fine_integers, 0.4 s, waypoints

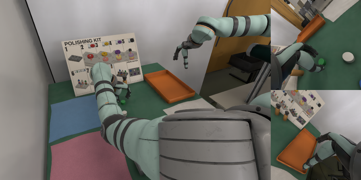R 576 -62 210, 0 0 -100, 100 0 0, 81, tips 13 -10 103, 18 89 104, 3 90 105. L 603 220 37, 0 -1 -100, -34 94 -1, 39, tips 13 -13 105, 17 -65 105, 3 -65 106. Base. Camera -11 349 532, 78 -25 -58, -30 -95 0
57644,-6160,21004,-22202,-22209,34,8060,1259,-1032,10330,1784,8896,10429,337,8961,10529,60254,22036,3709,5437,-30927,102,3926,1287,-1337,10463,1736,-6532,10538,347,-6513,10563,0,0,0

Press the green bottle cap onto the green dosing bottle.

57656,-6156,20997,-22204,-22212,18,8060,1258,-1031,10331,1784,8896,10429,337,8961,10529,60200,22162,1512,5447,-30991,38,3704,1287,-1437,10463,1736,-6432,10538,347,-6413,10563,0,0,0
